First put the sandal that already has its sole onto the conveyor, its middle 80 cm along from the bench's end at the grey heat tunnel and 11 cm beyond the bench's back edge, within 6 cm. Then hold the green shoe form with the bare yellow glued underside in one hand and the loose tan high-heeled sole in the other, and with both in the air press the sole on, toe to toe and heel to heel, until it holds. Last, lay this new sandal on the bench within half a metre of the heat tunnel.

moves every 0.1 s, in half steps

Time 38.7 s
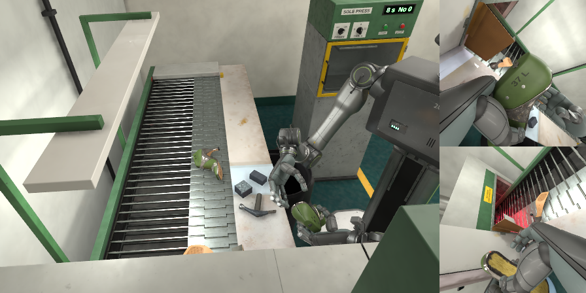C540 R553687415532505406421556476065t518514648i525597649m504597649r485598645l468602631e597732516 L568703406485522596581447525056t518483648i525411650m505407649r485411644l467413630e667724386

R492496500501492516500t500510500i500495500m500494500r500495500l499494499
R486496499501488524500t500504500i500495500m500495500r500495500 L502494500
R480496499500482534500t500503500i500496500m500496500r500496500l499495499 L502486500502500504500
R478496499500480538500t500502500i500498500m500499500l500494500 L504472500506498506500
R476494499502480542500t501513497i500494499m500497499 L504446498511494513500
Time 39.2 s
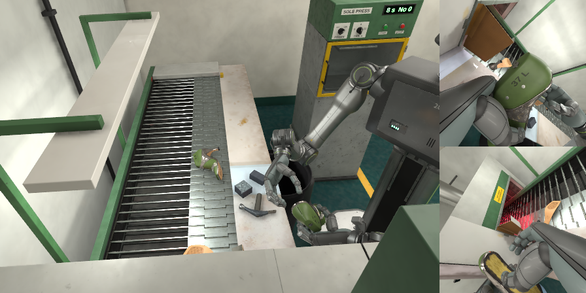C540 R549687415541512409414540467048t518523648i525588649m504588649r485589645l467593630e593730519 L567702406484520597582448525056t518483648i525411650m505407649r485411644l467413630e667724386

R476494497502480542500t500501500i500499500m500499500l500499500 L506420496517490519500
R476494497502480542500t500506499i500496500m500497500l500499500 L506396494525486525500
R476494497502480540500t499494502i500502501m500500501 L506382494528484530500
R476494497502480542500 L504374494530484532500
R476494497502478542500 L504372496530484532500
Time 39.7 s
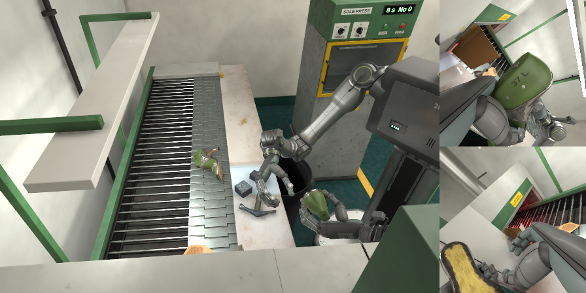C540 R544687414548528417413512453043t518526648i525586649m504587649r485588645l467590630e585725522 L567679404472499596588459525056t518483648i525411650m505407649r485411644l467413630e669724383

R478494497500478542500t500499500 L504372496532484532500
R478494499500480542500 L504374496532482532500
R478494497500480542500 L504374496532482532500
R478494497502480542500 L504374498530484532500
R478494497502480540500 L502372498530484532500
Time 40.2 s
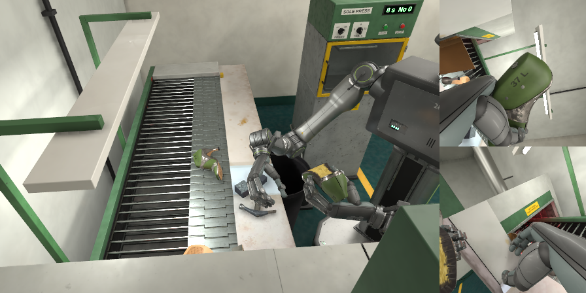C540 R538688414550544425422485439045t518525648i525587649m504587649r485588645l467590630e578719521 L567650403464469588592475529056t518483648i525411650m505407649r485411644l467413630e668723383

R478494497502480542500 L502372500532484532500
R480496497502478542500 L502372500532484532500
R480494497502478542500 L502374500530484530500
R480494497502480542500 L502380500528484530500
R480494497502480542500 L502390500526484528500
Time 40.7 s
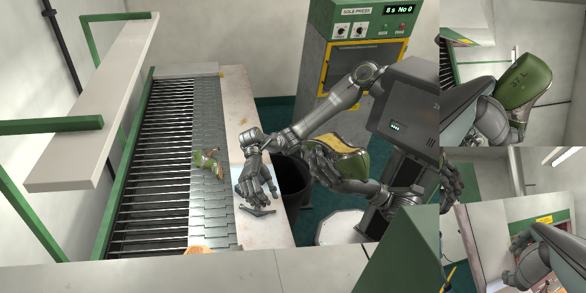C540 R532688413545560434442463427045t518525648i525587649m504587649r485588645l467590630e572713519 L567621402465441573593490536056t518483648i525411650m505407649r485411644l467413630e659720390

R482494497502480542500 L502412500521488521500
R482494495502478542500 L502436500515492515500
R482494495502478542500 L502464500510496509500
R482494495502478542500 Lt504465493r499502500
R482494497502480542500 L504492500
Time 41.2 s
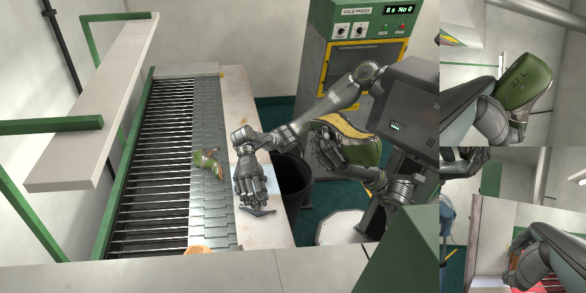C540 R527688412533574441470449419045t518525648i525587649m504587649r485588645l467590630e566706516 L566608401468430564591496541056t518483648i525411650m505407649r485412644l467413630e653717395

R482496497502480542500
R484496497502480540500
R484496497502478540500
R484496497502478542500
R482496497502478542500
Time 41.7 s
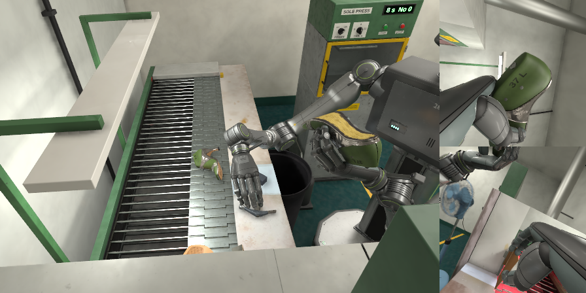C540 R522688412518582446501445417045t518525648i525587649m504587649r485588645l467590630e562699512 L566608401468430563591496541056t518483648i525411650m505408649r484412644l467413630e653716395

R484496497502478542500
R484496497502478542500
R484496497502480542500
R484496497502480542500 L504496500498500500500
R484498497502480542500
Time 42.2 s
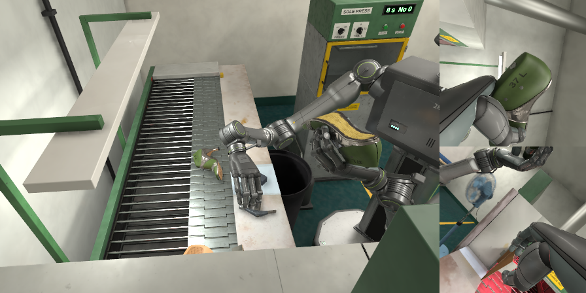C540 R516688411499585448532451419045t518525648i525587649m504587649r485588645l467590630e560694509 L566608401468430564591496541056t518483648i525411650m505408649r484412644l467413630e653716395

R484500497502478542500
R484498497502478542500
R484498499502478540500
R484498499502478540500
R482498499502480540500 Lt502465492r501502500
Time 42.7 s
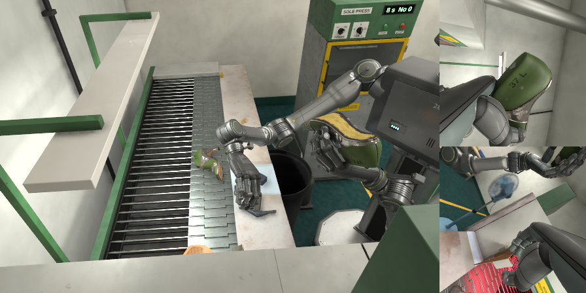C540 R511688411481582446559466427045t518525648i525587649m504587649r485588645l467590630e558689506 L566608401468430564591496541056t518483648i525411650m505408649r484412644l467413630e653716395

R482502495502480540500
R484508491500482536500
R487520481500486528500
R487530473501490520500
R490538463
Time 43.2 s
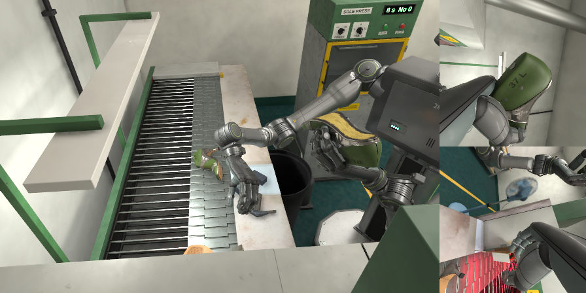C540 R506692407468576443574483435045t518525648i525587649m504587649r485588645l467590630e558688502 L566608401468430564591496541056t518483648i525411650m505408649r485412645l467413630e653716395

R492542461502498506500
R496536468
R497524478
hold
hold
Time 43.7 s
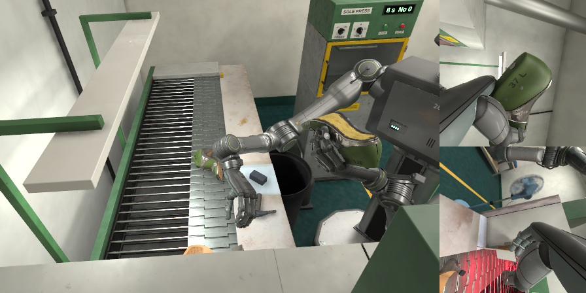C540 R504699401467575443575485436045t518525648i525587649m504587649r485588645l467590630e560687497 L566608401468430564591496541056t518483648i525411650m505408649r485412645l467413630e653716395

hold
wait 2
R504496498
L506496500
hold
hold
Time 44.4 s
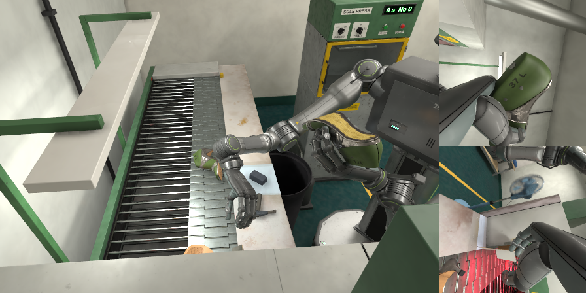C540 R504699401467575443575485436045t518525648i525587649m504587649r485588645l467590630e560687496 L567608401468430564591496541056t518483648i525411650m505408649r485412645l467413630e653717395

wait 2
R504500500 L504498500
R504508500e498504494 L504506500e498508496
R504522500e498518494 L504520500e498522496
R504536500e498534496 L504534502e498536496
R504548500e498542496 L502546502e500546498
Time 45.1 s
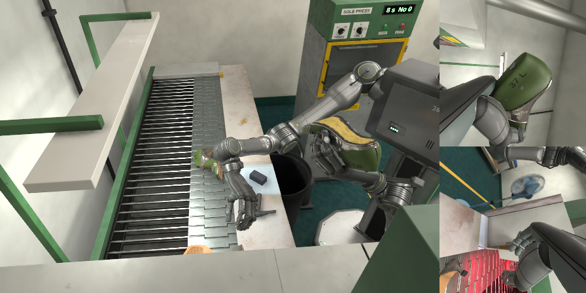C540 R504703401467575443575485436045t518525648i525587649m504587649r485588645l467590630e560690496 L567612401468430564591496541056t518483648i525411650m505408649r485412645l467413630e653720395

R504556500e500548496 L502554502e502552500
R504556502e500548496 L504554500e502552500
R504550502e500546496 L506550500e502550498
R504544500e498542496 L506542502e498546496
R504544500e498542494 L504542502e496544494
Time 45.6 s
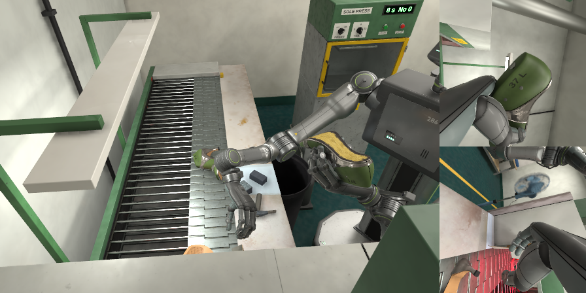C540 R504715401467575443575485436045t518525648i525587649m504587649r485588645l467590630e560702496 L567625401468430564591496541056t518483648i525411650m505408649r485412645l467413630e654732396

R502546500e498542494 L504542502e496546494
R502548500e498544496 L502546500e498548494
R502546500e498544496 L504546500e498548496
R504546500e498544496 L504544500e498548496
R504544502e498544496 L504542502e498546496
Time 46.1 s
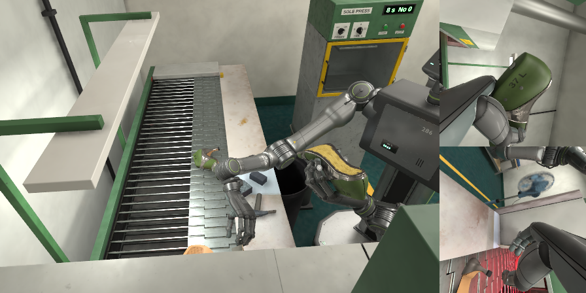C540 R504727401467575443575485436045t518525648i525587649m504587649r485588645l467590630e560713496 L567636401468430564591496541056t518483648i525411650m505408649r485412645l467413630e654743395

R504546502e498544496 L504544502e498546496
R504546502e498544496 L504544502e498546496
R504544500e498542496 L504544500e498546496
R504544500e498542494 L504542500e498544496
R504538500e498538494 L504536500e496542494
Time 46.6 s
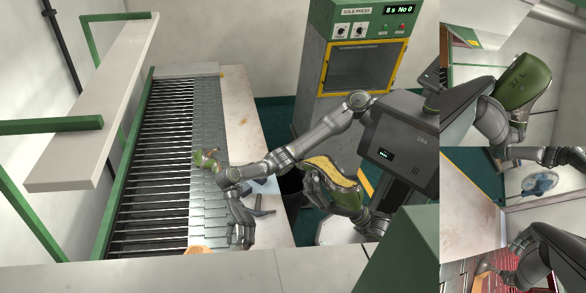C540 R504737401467575443575485436045t518525648i525587649m504587649r485588645l467590630e560724496 L567647401468430564591496541056t518483648i525411650m505408649r485412645l467413630e654754395

R504528500e496534494 L504526502e491534489
R502514500 L504512502e493522490
hold
hold
hold
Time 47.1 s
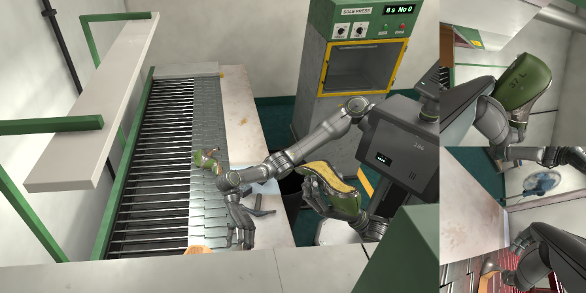C540 R504741401467575443575485436045t518525648i525587649m504587649r485588645l467590630e560729496 L567651401468430564591496541056t518483648i525411650m505408649r485412645l467413630e653759394

hold
hold
R502504498
R500508494t500501500i500499500m500499500r500498500l500499500
R495518488
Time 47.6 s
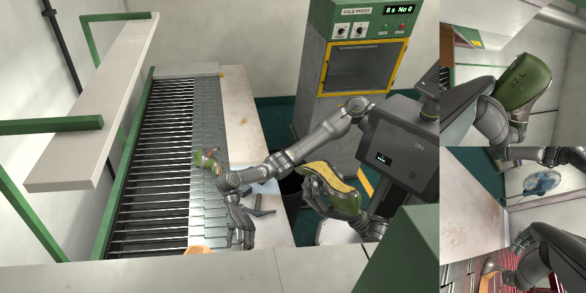C540 R504742400467575443575485436044t518525648i525587649m504587649r485588645l467590630e560729496 L567651401468430564591496541056t518483648i525411650m505408649r485412645l467413630e653759394

R489528481498500500500
R487536475i500499500
R486540471t500503500i500497500m500498500r500498500
R486538471t500502500i500499500m500499500r500496500l500496500
R487534473t501510498i500495499m500497499
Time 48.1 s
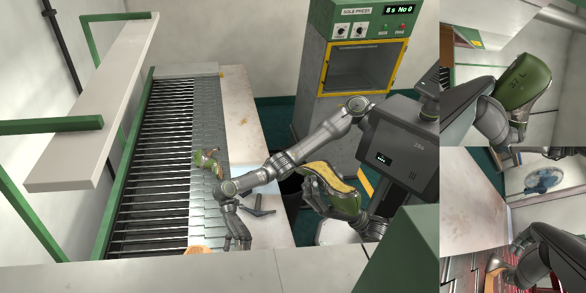C540 R500750394467575442575484436040t518527648i525584649m504585649r485585645l467588630e560725490 L567651401468430564591496541056t518483648i525411650m505408649r485412645l467413630e653759394

R489528479t500502500i500498500m500498500r500499500l500500499
R491522481t500504499i500497500r500499500l500499500
R497516488t500511497i500494498m500497499l500499500
R501510490t500501500i500499500m500499500
R502504496t500496501i500502500
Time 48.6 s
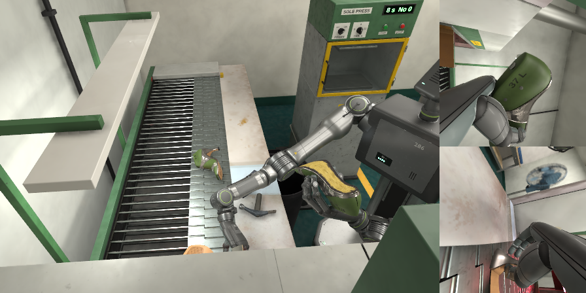C540 R498756390467575443575484436024t518538646i525578648m505581648r485582645l467585630e560719485 L567651401468430564591496541056t518483648i525411650m505408649r485412645l467413630e653759395

R502500498t499491502
Rt500495501
hold
R506496502
Rt500502500m500498500r500498500l500498500
Rt500506500i500496500m500495500r500495500l500495500
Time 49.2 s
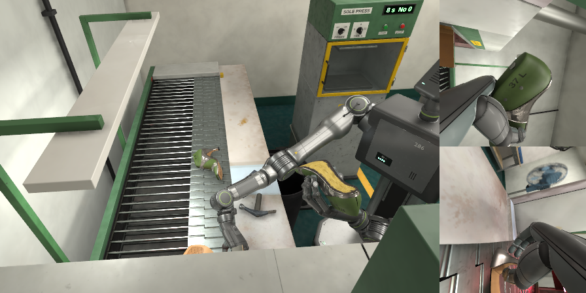C540 R498756390467575443575484436035t518530648i525582649m505582649r485582645l467585630e560718485 L567651401468430564591496541056t518483648i525411650m505408649r485412645l467413630e653759394

Rr500495500l500495500
Rt500505500m500495500r500495500l500495500
Rt500504500i500496500m500495500r500495500l500494500
Rt500504500m500495500r500495500l500494500
Rt500504500i500496500m500495500r500495500l501494500
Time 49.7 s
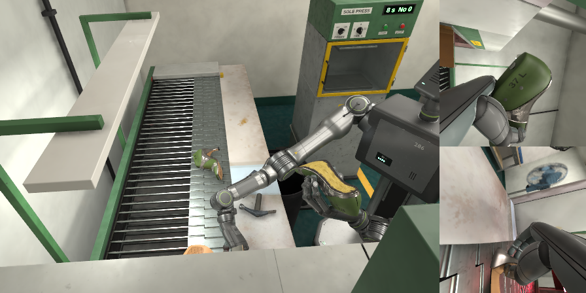C540 R498756390467575443575484436020t518537648i525576649m505573649r485574645l467576630e560718485 L567651401468430564591496541056t518483648i525411650m505408649r485412645l467413630e653759394

Rt500505500i500501500m500495500r500495500l501494500
Rt499500500m500495500r500495500l500494500
Rm500495500r500495500l500494500
Rt500507498i500497499m500498499r500499500l500500499
Rt502521494i500490498m501496498l500502500
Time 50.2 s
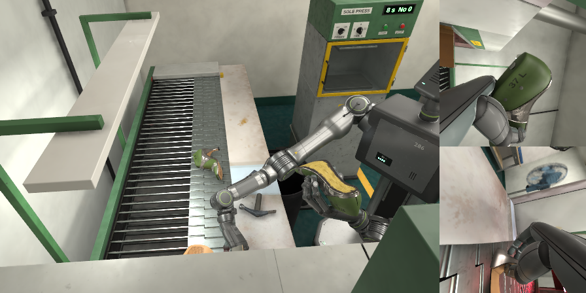C540 R498756390467575443575484436017t518538648i525577649m504568650r485567645l467567630e560718485 L567651401468430564591496541056t518483648i525411650m505408649r485412645l467413630e653759394

Rt503526491i499488497m501495497 L502496502
Rm501493497
Ri499486496m500491496r500499500l500499500
hold
Rt501521493
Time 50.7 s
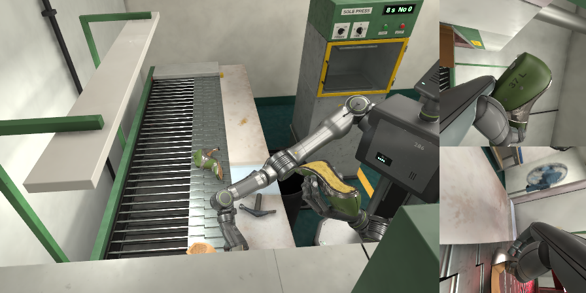C540 R498756390467575443575484436012t519543647i525576649m504569649r485567645l467569630e560718485 L567651401468430564591496541056t518483648i525411650m505408649r485412645l467413630e653759395

hold
hold
hold
hold
hold
R506496502
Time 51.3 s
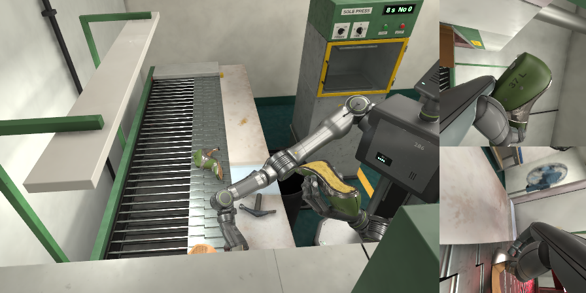C540 R498756390467575443575484436011t519544648i525576649m504569649r485567645l467569630e560718485 L567651401468430564591496541056t518483648i525411650m505408649r485412645l467413630e653759395

R508496502
hold
hold
hold
R506492504
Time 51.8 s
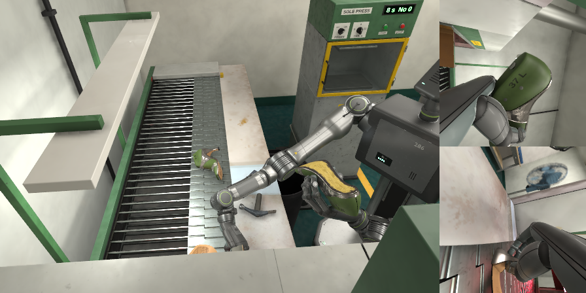C540 R498756390467575443575484436011t518544648i525576649m504569649r485567645l467569630e560719485 L567651401468430564591496541056t518483648i525411650m505408649r485412645l467413630e653759395

R506484506
R503470512
R503456518
R504438532t500519492i500486495
R504422544t500523491i500484495m501491496
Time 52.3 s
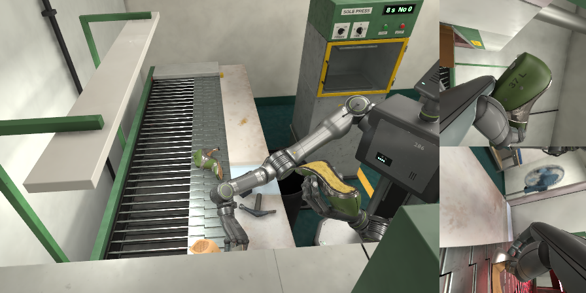C540 R498748394467575443575484436010t518544648i525575649m504568649r485567645l467569630e559721488 L567651401468430564591496541056t518483648i525411650m505408649r485412645l467413630e653759395

R505406556t501526489i499483494
R511394561498502498500t501528488i499482493m501490495
R521386557496506496500t501529488i499481493m501489495r500499500l500499500
R531384546494508494500
R544380533492512492500
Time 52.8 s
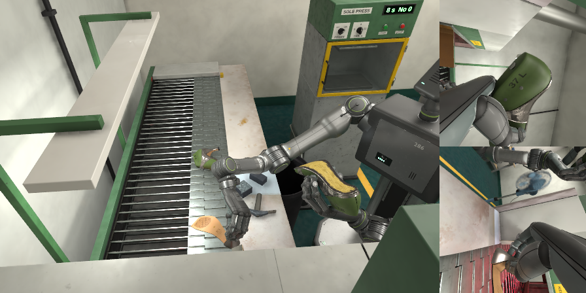C540 R501725406466574442572481433009t519545647i526575649m505568649r485566645l467568630e555722499 L567651401468430564591496541056t518483648i525411650m505408649r485412645l467413630e653759394

R555378523493514490500
R561378517491514489500
R561378515491516489500
R561378513489516489500
R563378514489516489500
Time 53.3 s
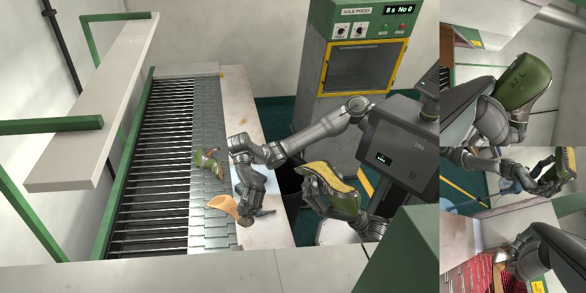C540 R513698410465573441561470427009t519545647i526575649m505568649r485566645l467568630e553721505 L567651401468430564591496541056t518483648i525411650m505408649r485412645l467413630e653759395

R563378516489516489500
R563378516491516489500
R561378515491516489500
R561378515491516489500
R561378515489516489500
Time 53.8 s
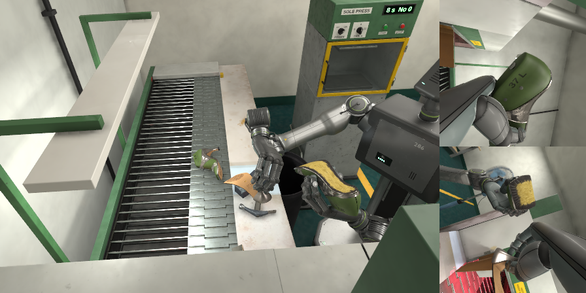C540 R526671413463572441548460422008t519545647i526575649m505568649r485566645l467568630e549712505 L567651401468430564591496541056t518483648i525411650m505408649r485412645l467413630e653759395

R563378514488516491500
R563378514488516491500
R563378514491516489500
R563378516491516489500
R563378516491516489500
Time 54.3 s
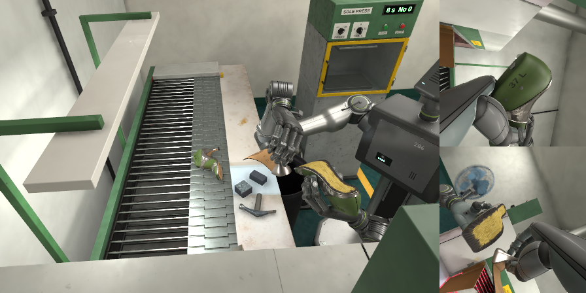C540 R540644417462570440535450420008t519545647i526574649m505568649r485566645l467568630e546696503 L567651401468430564591496541056t518483648i525411650m505408649r485412645l467413630e653759395

R563378516490516491500
R563382512490516491500
R564396498490514491500t500527488i499481493
R563416480492512494500
R565444456494508496500
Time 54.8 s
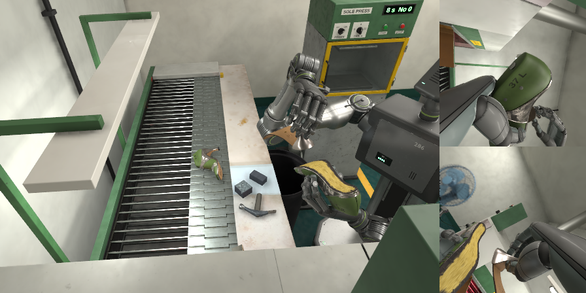C540 R553622416460569440522443421008t518545647i526574649m505568649r485566645l467568630e548676495 L567651401468430564591496541056t518483648i525411650m505408649r485412645l467413630e653759395

R564466433
R565484420
R563494413
R559502419
R554508429
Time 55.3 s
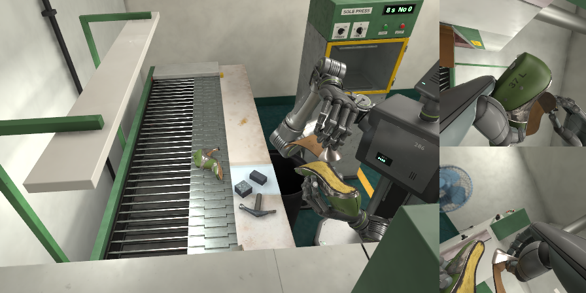C540 R566620399459569440521443421008t518545647i526574649m505568649r485566645l467568630e559673473 L567651401468430564591496541056t518483648i525411650m505408649r485412645l467413630e653759395

R543516444
R534524458
R526526469
R521526477
R515518485
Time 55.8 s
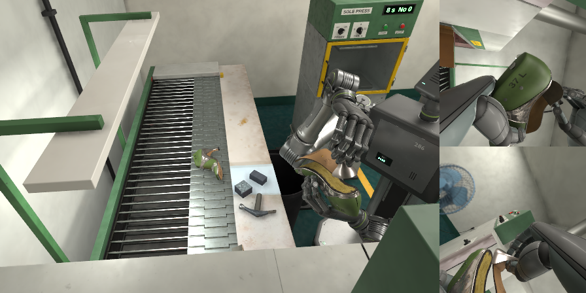C540 R572625390459568439521442421008t518545647i526574649m505568649r485566645l467568630e567679462 L567651401468430564591496541056t518483648i525411650m505408649r485412645l467413630e653759395

R513512491
hold
hold
hold
R504498502
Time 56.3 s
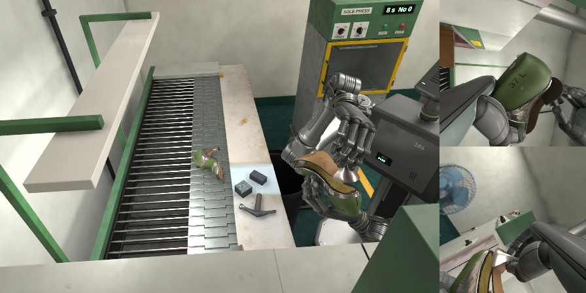C540 R573626389459568439521442421009t517544647i527574649m505568649r485566645l467568630e568681460 L567651401468430564591496541056t518483648i525411650m505408649r485412645l467413630e653759395

hold
R502500502t503528488
hold
hold
R502498502
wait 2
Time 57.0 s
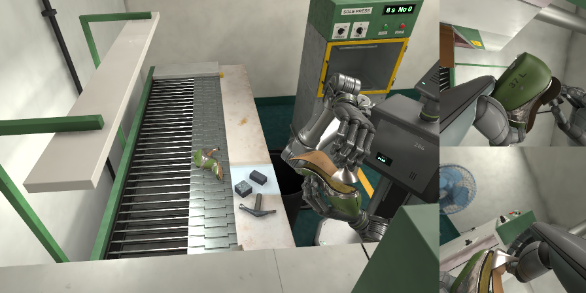C540 R573627389459568439521442421010t517543648i527575649m505568649r485566645l467568630e568682460 L567651401468430564591496541056t518483648i525411650m505408649r485412645l467413630e653759395

R502498500500502498500
R502500500500504498500t505529488i497480492m500490496
R502504496500508494500
R502508494500510492500
R502510492501514490500
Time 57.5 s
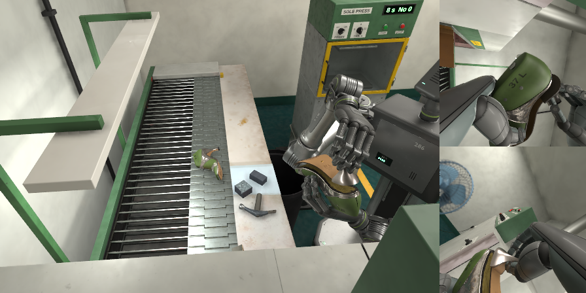C540 R573628388459570442515442420010t518543648i524576649m504567649r485566645l467568630e570682459 L567651401468430564591496541056t518483648i525411650m505408649r485412645l467413630e653759395

R501512490503514490500
R503512490503514490500
R500510492500512492500
R502504496500508494500
R502502498
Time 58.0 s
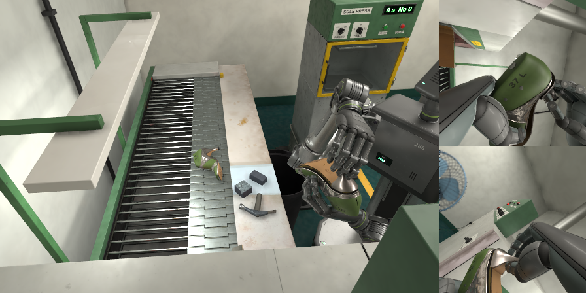C540 R572631386459574446504442418010t518543648i524575649m504567649r485566645l467568630e574684455 L567651400468430564591496541056t518483648i525411650m505408649r485412645l467413630e653759395

R502498502500502498500
R502498502
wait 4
R502498502500498500500
R502500502500496502500
R502500504502492502500
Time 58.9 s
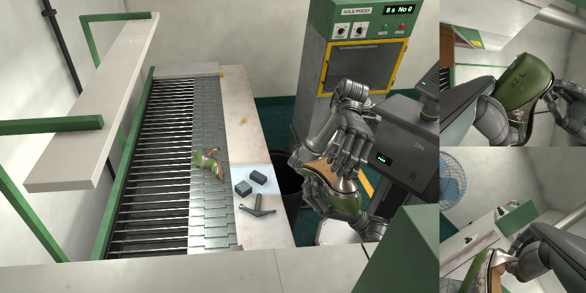C540 R572631385460574446504442418010t518543648i524575649m504567649r485566645l467568630e574684455 L567651400468430564591496541056t518483648i525411650m505408649r485412645l467413630e653759394

R502500504502490504500
R502500502502490502500t503529488i500478492
R502500502502492502500
hold
hold
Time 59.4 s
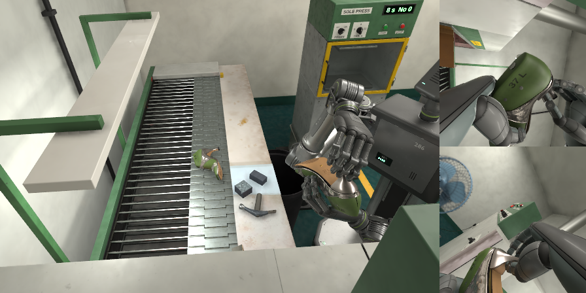C540 R572632385462574445510444418009t518544648i526575649m504566649r485566645l467568630e572684457 L567651401468430564591496541056t518483648i525411650m505408649r485412645l467413630e653759395

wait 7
R502498504
R502500504498500500500
R502500504498502498500
hold
R502498502498502498500m501494496
